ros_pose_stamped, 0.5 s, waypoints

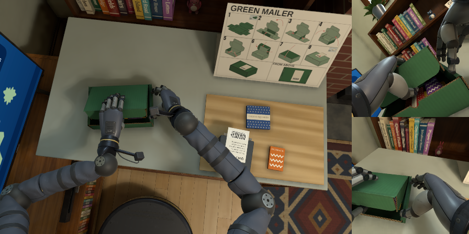R 623 -11 245, -6 58 -81, 100 1 -7, 81, tips 14 0 125, 21 96 125, 4 96 126, -13 96 121, -28 97 106. L 592 95 265, 64 3 -76, -76 -6 -64, 54, tips 15 -18 123, 21 -87 125, 4 -87 125, -13 -85 122, -28 -83 109. Base. Camera 351 -127 1214, 24 3 -97, 11 -99 0
right_pose: {position: {x: 0.6234, y: -0.0106, z: 0.2447}, orientation: {x: -0.677, y: -0.670, z: -0.190, w: 0.239}}
right_gripper: {position: 0.0806}
right_thumb: {thumb_x: 0.0139, thumb_y: 0.0003, thumb_z: 0.1245}
right_index: {index_x: 0.0213, index_y: 0.0959, index_z: 0.1251}
right_middle: {middle_x: 0.0036, middle_y: 0.0960, middle_z: 0.1256}
right_ring: {ring_x: -0.0128, ring_y: 0.0958, ring_z: 0.1214}
right_little: {little_x: -0.0277, little_y: 0.0967, little_z: 0.1063}
left_pose: {position: {x: 0.5921, y: 0.0946, z: 0.2650}, orientation: {x: -0.686, y: 0.641, z: -0.238, w: 0.247}}
left_gripper: {position: 0.0542}
left_thumb: {thumb_x: 0.0150, thumb_y: -0.0175, thumb_z: 0.1233}
left_index: {index_x: 0.0208, index_y: -0.0869, index_z: 0.1252}
left_middle: {middle_x: 0.0042, middle_y: -0.0867, middle_z: 0.1252}
left_ring: {ring_x: -0.0130, ring_y: -0.0850, ring_z: 0.1218}
left_little: {little_x: -0.0276, little_y: -0.0828, little_z: 0.1090}
base: {forward: 0.0000, left: 0.0000, turn_left: 0.000}

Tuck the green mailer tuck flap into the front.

right_pose: {position: {x: 0.6038, y: -0.0062, z: 0.2615}, orientation: {x: -0.714, y: -0.634, z: -0.144, w: 0.261}}
right_gripper: {position: 0.0828}
right_thumb: {thumb_x: 0.0151, thumb_y: -0.0021, thumb_z: 0.1239}
right_index: {index_x: 0.0214, index_y: 0.0954, index_z: 0.1252}
right_middle: {middle_x: 0.0036, middle_y: 0.0960, middle_z: 0.1257}
right_ring: {ring_x: -0.0128, ring_y: 0.0960, ring_z: 0.1214}
right_little: {little_x: -0.0273, little_y: 0.0973, little_z: 0.1058}
left_pose: {position: {x: 0.5911, y: 0.0943, z: 0.2632}, orientation: {x: -0.682, y: 0.649, z: -0.234, w: 0.244}}
left_gripper: {position: 0.0393}
left_thumb: {thumb_x: 0.0112, thumb_y: -0.0363, thumb_z: 0.1200}
left_index: {index_x: 0.0214, index_y: -0.0674, index_z: 0.1233}
left_middle: {middle_x: 0.0050, middle_y: -0.0770, middle_z: 0.1240}
left_ring: {ring_x: -0.0118, ring_y: -0.0787, ring_z: 0.1208}
left_little: {little_x: -0.0276, little_y: -0.0822, little_z: 0.1090}
